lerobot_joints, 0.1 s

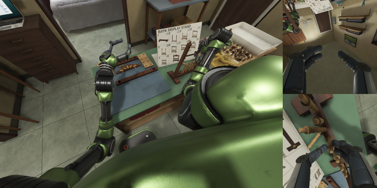R joints 56 41 89 21 -97 154, 449 -709 127, -5 3 -100, -93 37 5, 11, tips 0 -14 145, 12 12 147, -12 15 147. L joints -32 13 124 -14 -26 -84, 554 -155 361, 38 -90 23, 86 43 27, 39, tips 0 29 145, 12 -28 146, -12 -27 146. Torso joints 485. Base. Head -26 61. Camera 92 -31 673, 43 -21 -88, -43 -90 0
{"right_j1.pos": 56.3, "right_j2.pos": 40.5, "right_j3.pos": 89.0, "right_j4.pos": 20.6, "right_j5.pos": -97.3, "right_j6.pos": 153.9, "right_grip.pos": 8, "right_thumb_x.pos": 0.0, "right_thumb_y.pos": -14.2, "right_thumb_z.pos": 145.3, "right_index_x.pos": 11.5, "right_index_y.pos": 12.3, "right_index_z.pos": 146.6, "right_middle_x.pos": -11.5, "right_middle_y.pos": 14.8, "right_middle_z.pos": 146.9, "left_j1.pos": -32.1, "left_j2.pos": 12.9, "left_j3.pos": 123.5, "left_j4.pos": -13.6, "left_j5.pos": -26.4, "left_j6.pos": -83.5, "left_grip.pos": 31, "left_thumb_x.pos": 0.0, "left_thumb_y.pos": 29.0, "left_thumb_z.pos": 145.1, "left_index_x.pos": 11.5, "left_index_y.pos": -27.9, "left_index_z.pos": 146.4, "left_middle_x.pos": -11.5, "left_middle_y.pos": -27.3, "left_middle_z.pos": 146.2, "t1.pos": 485.0, "forward.pos": 0.0, "left.pos": 0.0, "turn_left.pos": 0.0, "pan.pos": -25.7, "tilt.pos": 61.1}

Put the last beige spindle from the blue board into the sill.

{"right_j1.pos": 56.2, "right_j2.pos": 42.7, "right_j3.pos": 89.5, "right_j4.pos": 20.7, "right_j5.pos": -99.7, "right_j6.pos": 154.9, "right_grip.pos": 24, "right_thumb_x.pos": 0.0, "right_thumb_y.pos": -26.2, "right_thumb_z.pos": 145.3, "right_index_x.pos": 11.5, "right_index_y.pos": 24.8, "right_index_z.pos": 146.6, "right_middle_x.pos": -11.5, "right_middle_y.pos": 26.3, "right_middle_z.pos": 146.9, "left_j1.pos": -32.1, "left_j2.pos": 12.9, "left_j3.pos": 123.6, "left_j4.pos": -13.5, "left_j5.pos": -26.4, "left_j6.pos": -83.5, "left_grip.pos": 32, "left_thumb_x.pos": 0.0, "left_thumb_y.pos": 29.3, "left_thumb_z.pos": 145.0, "left_index_x.pos": 11.5, "left_index_y.pos": -27.5, "left_index_z.pos": 146.3, "left_middle_x.pos": -11.5, "left_middle_y.pos": -27.4, "left_middle_z.pos": 146.1, "t1.pos": 485.1, "forward.pos": 0.0, "left.pos": 0.0, "turn_left.pos": 0.0, "pan.pos": -25.6, "tilt.pos": 61.1}
